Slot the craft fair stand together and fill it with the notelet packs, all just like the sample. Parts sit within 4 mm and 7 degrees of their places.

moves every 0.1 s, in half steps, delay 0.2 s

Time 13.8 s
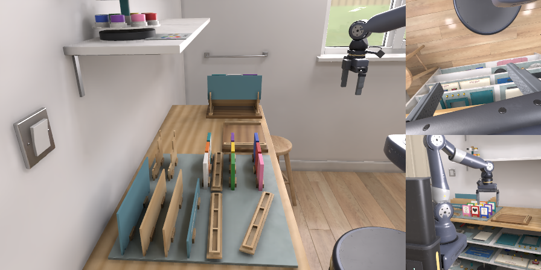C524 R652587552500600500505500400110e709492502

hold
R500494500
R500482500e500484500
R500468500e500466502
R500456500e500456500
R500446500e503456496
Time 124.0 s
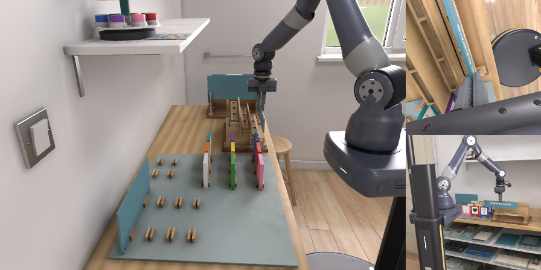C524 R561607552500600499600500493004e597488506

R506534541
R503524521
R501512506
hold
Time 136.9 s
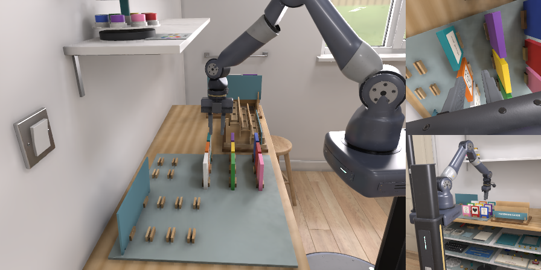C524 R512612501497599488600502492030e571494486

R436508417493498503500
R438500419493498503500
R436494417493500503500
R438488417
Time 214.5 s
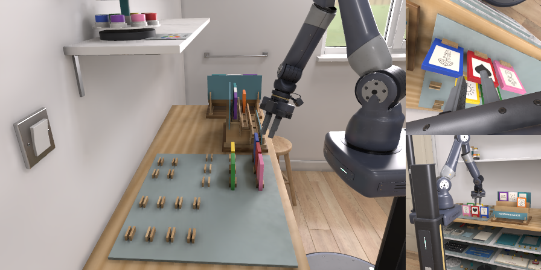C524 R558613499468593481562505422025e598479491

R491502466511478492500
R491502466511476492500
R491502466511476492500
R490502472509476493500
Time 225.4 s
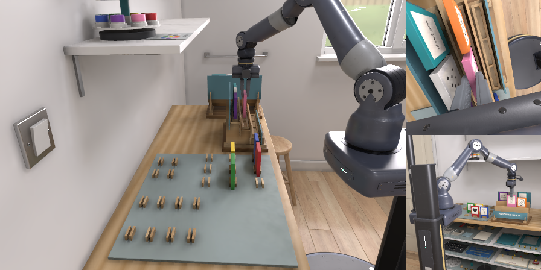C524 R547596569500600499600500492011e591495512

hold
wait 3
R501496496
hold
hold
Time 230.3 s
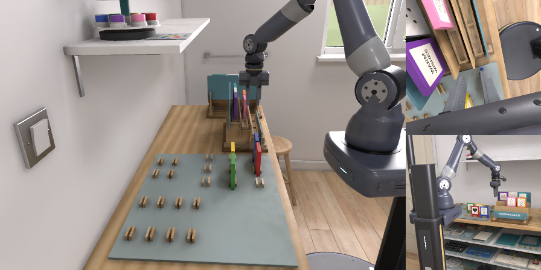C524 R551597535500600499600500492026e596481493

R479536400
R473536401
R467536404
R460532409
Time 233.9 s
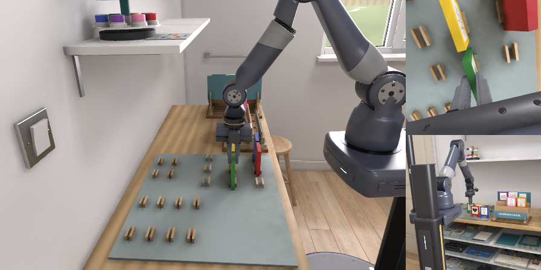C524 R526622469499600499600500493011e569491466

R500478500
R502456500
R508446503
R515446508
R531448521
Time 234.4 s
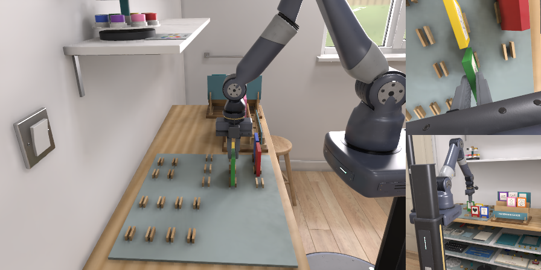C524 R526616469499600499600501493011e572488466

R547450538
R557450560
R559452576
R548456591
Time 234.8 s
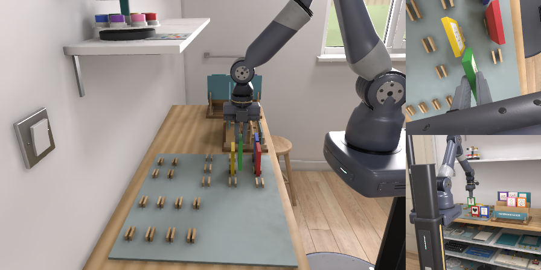C524 R534605475499600499600501493011e583481467

R537460597
R526462603
R518466604
R512470605
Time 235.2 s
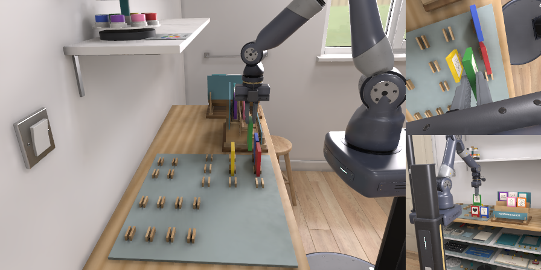C524 R543596495499600498600501493011e596475473

R507474606502502498500
R505480606
R506488604
R504496606500500500500
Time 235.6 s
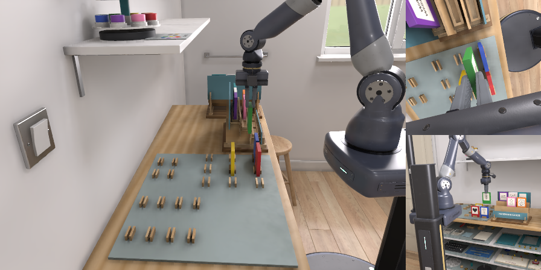C524 R545589518499600499600500492011e598476481

R502504604
R502514589
R501522569
R499526544
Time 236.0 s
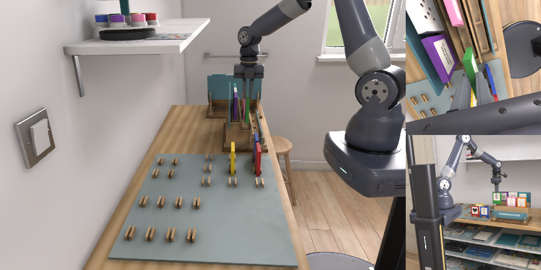C524 R546589541499600498600500492011e596481492

R501526520
R501520506
R500514500
R500506498
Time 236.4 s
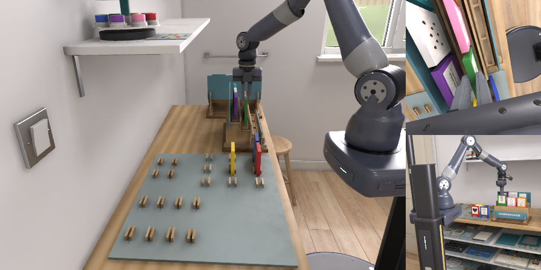C524 R545595549499600499600500492011e593486500

hold
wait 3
R500498498
R501498496
hold
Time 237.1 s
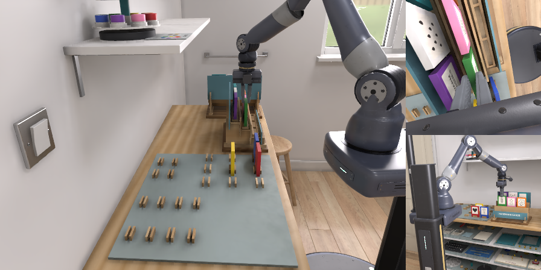C524 R545596549499600499600500492011e592487501

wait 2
R500500500
R500502500
R500504498
R500506498
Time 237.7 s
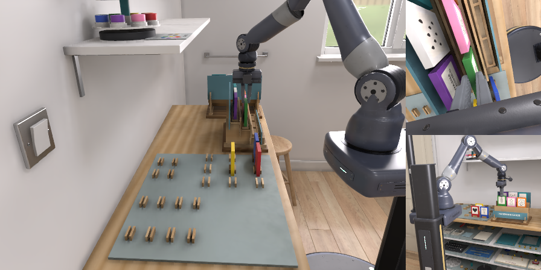C524 R545596549499600499600500492011e592487501

R502506498
R502506498
R502508498
R500510498
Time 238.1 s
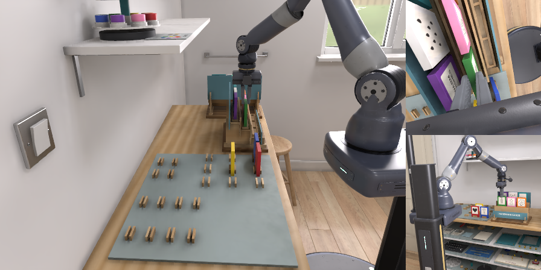C524 R545598549499600499600500492011e591487501

R500510498
R500510498
R500500500
hold
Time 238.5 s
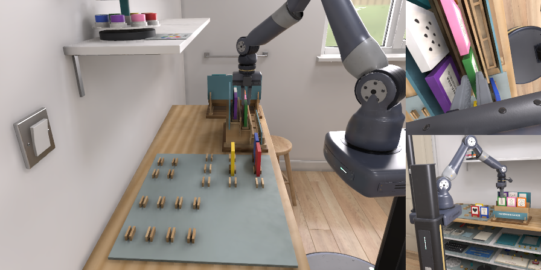C524 R545599549499600499600501492011e591488501

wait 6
R500502498
R500504498
R500506498
hold
hold
R500504498
R500502500500500500509
hold
hold
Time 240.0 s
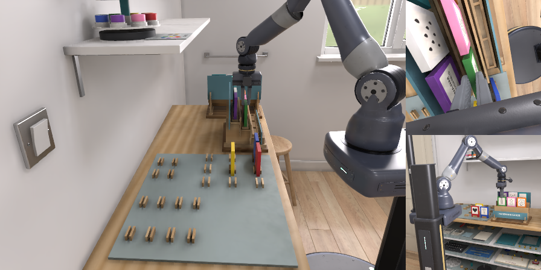C524 R545599549499600499600500492011e591488501

hold
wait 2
R500482498
R500466498
R501460494
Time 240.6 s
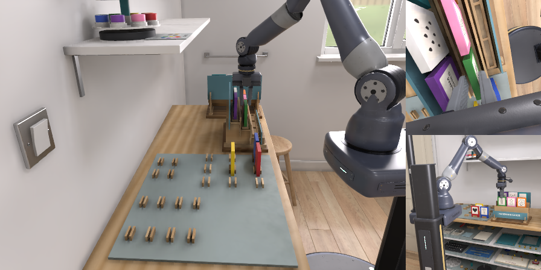C524 R545599549500600499600500492020e591488502

R504466488500500500506
R506474473
R509482457
R509494441
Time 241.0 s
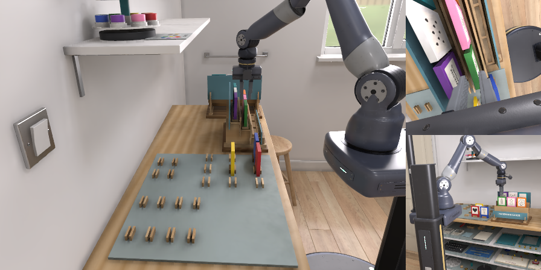C524 R545592548499600499600501492022e593485498

R511508429
R514526423
R514542423
R512558425
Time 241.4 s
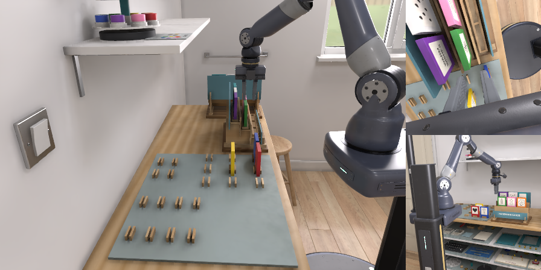C524 R547591536499600499600501492026e597480491

R512570425
R512570435
R510564449
R507550469
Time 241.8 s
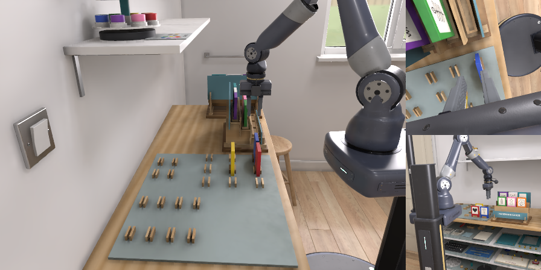C524 R550603519500600499600500492026e594480487

R502534484
R501516494
hold
hold
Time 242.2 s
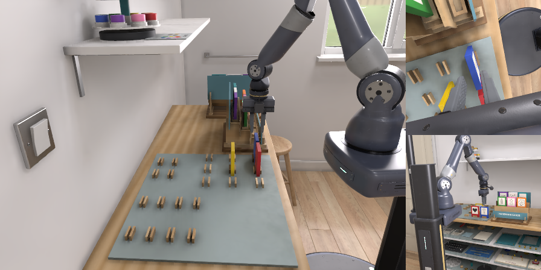C524 R551614512500600499600500492026e588483488

hold
hold
R502520500500498500500
R502538500
R500536500
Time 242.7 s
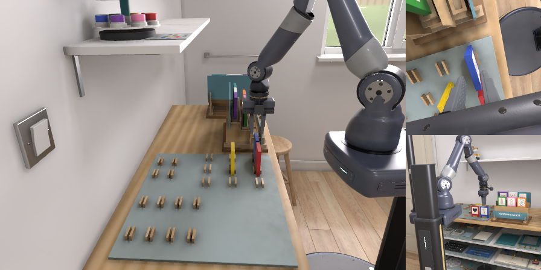C524 R551615512499600499600500492026e588483488

R500524500
R502512500
hold
hold
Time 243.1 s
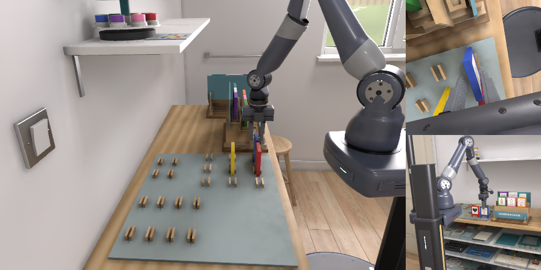C524 R552622512500600499600500493026e583487492

R500498498500500500483
hold
hold
hold
hold
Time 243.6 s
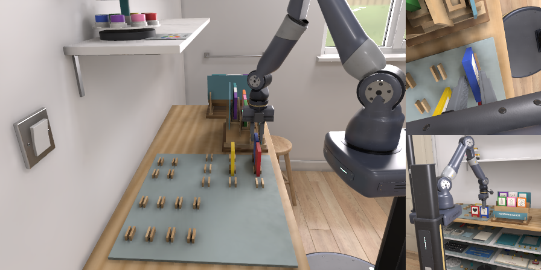C524 R552622512500600499600500493016e583488492

hold
R502488500
R502474500
R502460500
R502448500
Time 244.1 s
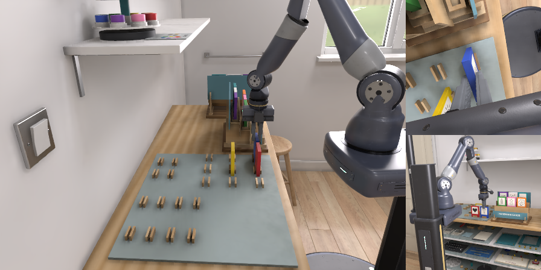C524 R552621512500600499600500493011e583487491

R504440503
R511438508
R527436524
R540438541
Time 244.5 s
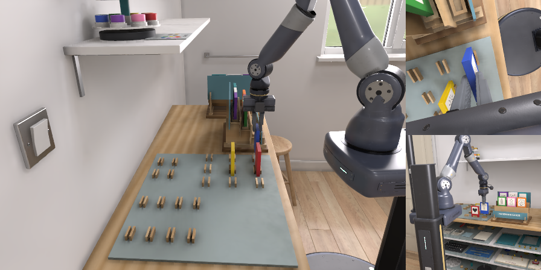C524 R552611512500600499600500493011e590481487

R545444562
R542452578
R534462590
R521472596
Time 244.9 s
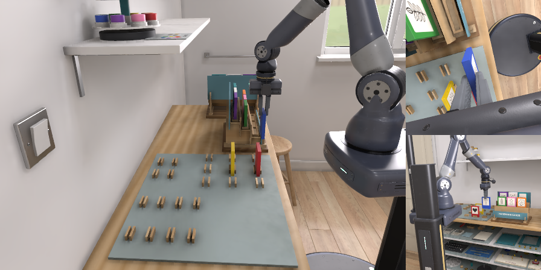C524 R559598520499600499600501493011e602476484

R509480599
R503486598
R499496599
R495502598
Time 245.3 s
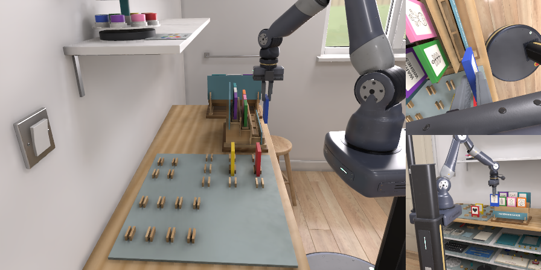C524 R564591541499600499600501493011e604477492

R491510598
R491516598500502500500
R491526596
R489532593
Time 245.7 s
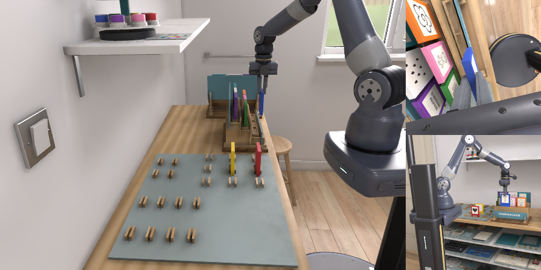C524 R563591563500600499600500493011e601485505

R489540581
R490544565
R494538540
R497526518
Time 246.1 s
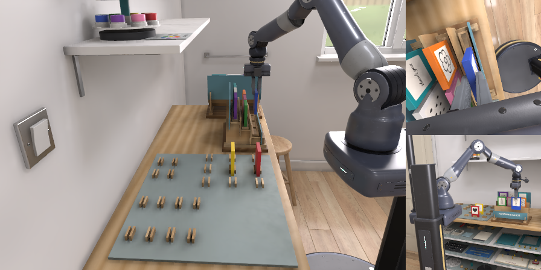C524 R560598583500600498600500492011e597499520

R499512504
R500504500502500500500
hold
hold
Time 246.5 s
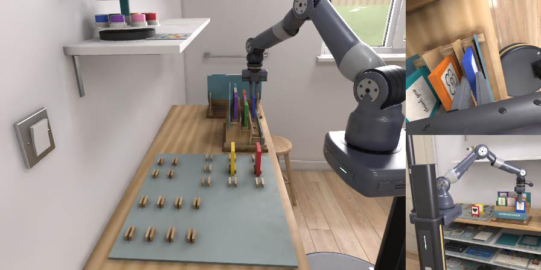C524 R559605589500600498600500492011e595505525

hold
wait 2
R503502496
R503504494
R501506496
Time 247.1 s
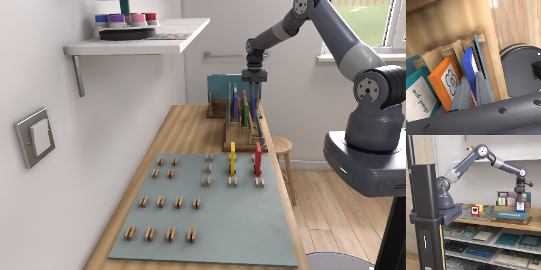C524 R559605589500600499600500492011e595505525

R500506498
R500506498
R502506498
R502506498
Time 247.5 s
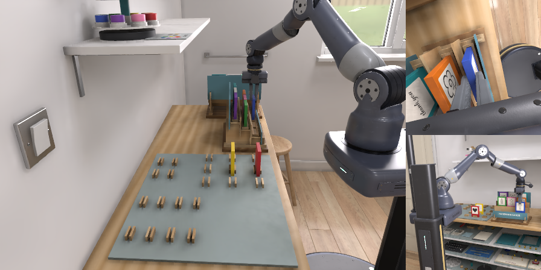C524 R559607588500600499600500492011e595506525

R500506498
R501506496
hold
hold
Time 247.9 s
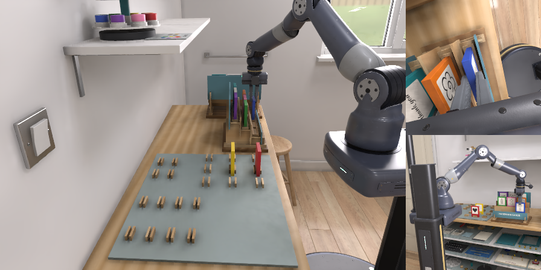C524 R559608588499600499600501492011e595506525

R502500498500500500509
hold
R500500498
hold
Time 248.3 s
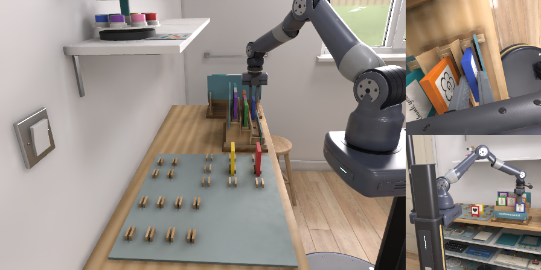C524 R559609588499600499600501492020e595506525

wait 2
R500488498
R500478498
R502470498
R502470498
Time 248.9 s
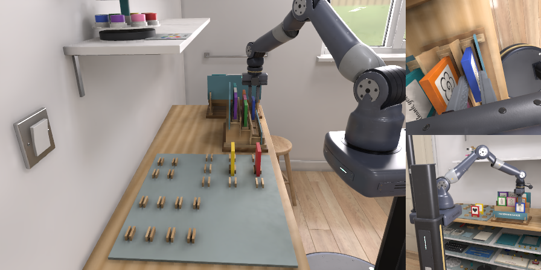C524 R559608588499600499600500492020e595506525

R501472494
R501480484500500500506
R502488462
R503492440
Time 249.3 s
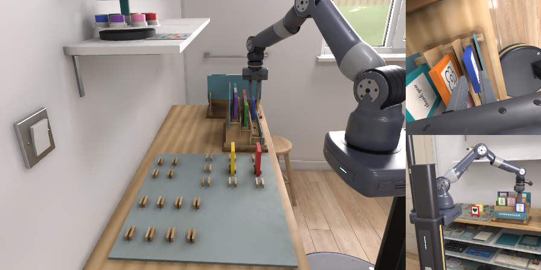C524 R559602588499600499600501492020e596503523

R503496419
R503502405
R500506399
R498508396
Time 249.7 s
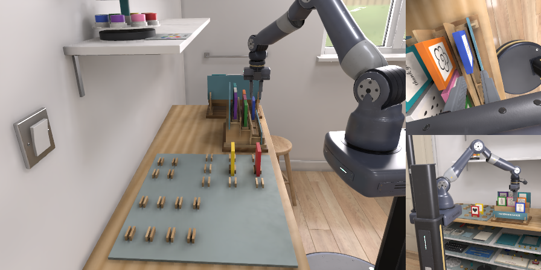C524 R560600576499600499600501492026e597495516

R494512398500500500500
R488514397
R481514400
R477514401
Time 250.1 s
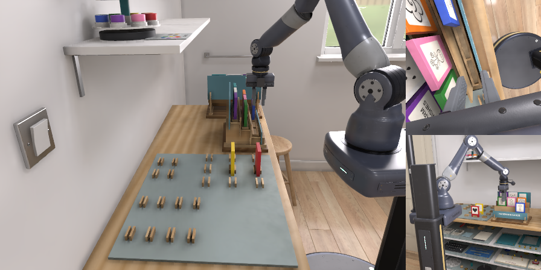C524 R559603554499600500600501492026e597487504

R469516402
R462518405
R456518408
R451516411
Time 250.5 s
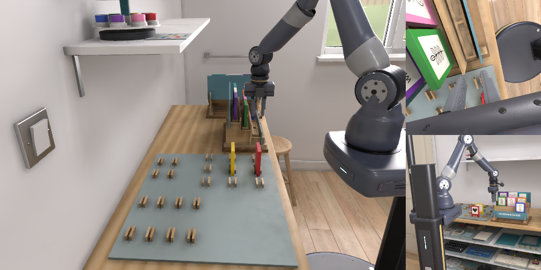C524 R554606532500600500600500492026e594483495

R447516415
R444516416
R440516418
R439514424
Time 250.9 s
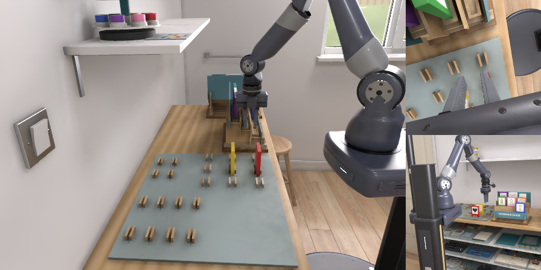C524 R544610513500600500600500492026e587483487

R446512435
R458510447
R475506468
R488504484
